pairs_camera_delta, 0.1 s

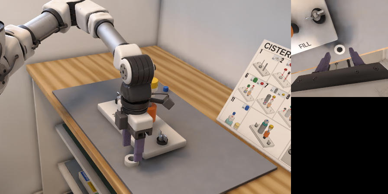R -34 136 894, -7 88 47, 44 45 -78, 60. Base. Camera 595, 7 -88 -47

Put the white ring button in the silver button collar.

position x=+0 y=+4 z=+2 rotation rx=+0.0 ry=-0.4 rz=-0.2 | base forward=+0 left=+0 turn_left=+0.0
